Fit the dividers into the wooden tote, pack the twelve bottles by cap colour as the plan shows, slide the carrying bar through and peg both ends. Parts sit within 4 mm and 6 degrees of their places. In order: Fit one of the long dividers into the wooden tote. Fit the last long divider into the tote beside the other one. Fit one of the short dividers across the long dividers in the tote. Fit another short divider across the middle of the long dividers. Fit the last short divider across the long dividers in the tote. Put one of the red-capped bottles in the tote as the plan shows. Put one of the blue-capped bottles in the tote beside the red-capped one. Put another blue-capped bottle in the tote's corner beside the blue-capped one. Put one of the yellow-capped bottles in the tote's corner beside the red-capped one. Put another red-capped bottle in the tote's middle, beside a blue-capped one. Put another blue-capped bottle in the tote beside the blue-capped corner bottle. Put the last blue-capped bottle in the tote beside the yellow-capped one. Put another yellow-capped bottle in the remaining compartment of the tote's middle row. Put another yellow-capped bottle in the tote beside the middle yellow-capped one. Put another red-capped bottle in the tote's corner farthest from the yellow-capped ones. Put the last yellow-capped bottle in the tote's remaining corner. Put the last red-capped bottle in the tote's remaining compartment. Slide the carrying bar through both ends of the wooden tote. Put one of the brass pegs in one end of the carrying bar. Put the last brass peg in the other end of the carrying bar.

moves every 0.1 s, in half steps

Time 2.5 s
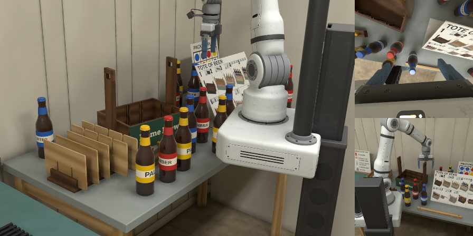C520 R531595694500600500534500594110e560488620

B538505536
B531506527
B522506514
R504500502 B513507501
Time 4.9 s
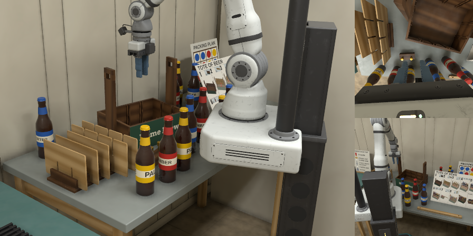C520 R469605637501600501549499587028e533486607

R435534410499512501500
R435536410499512501500
R439540412499512501500
R443544422499510501500
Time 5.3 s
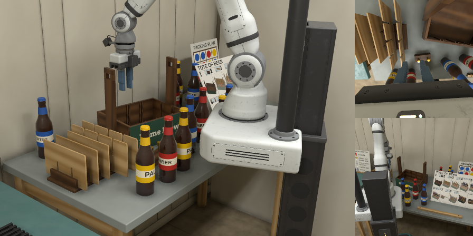C520 R457611622501600501556499583028e521490604

R451546434499508501500
R465544454
R480538473499502501500
R492522488
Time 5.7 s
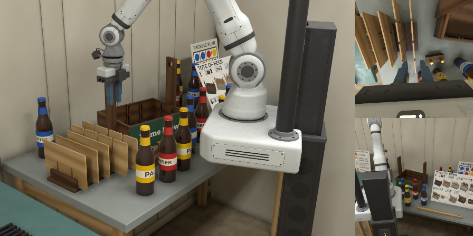C520 R448621609500600501560499580028e511494601

hold
R500500500
hold
R500502500
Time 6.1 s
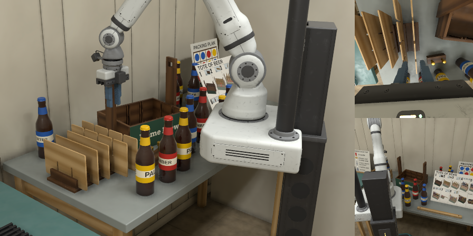C520 R448622609500600500560500580028e510495601

R497518506500502500500
R494538511
R490562515
R488578514500502500500
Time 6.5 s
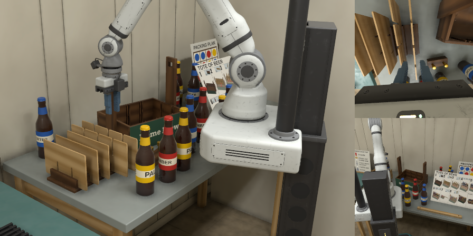C520 R447631611500600500561500579028e504498602

R493582510
R496578504
R500570500
R501562499
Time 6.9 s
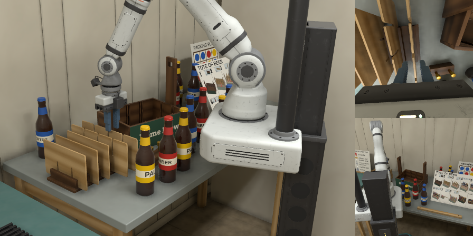C520 R446647612500600500561500579028e493507604

R501552499
R500542500
R500524500
hold
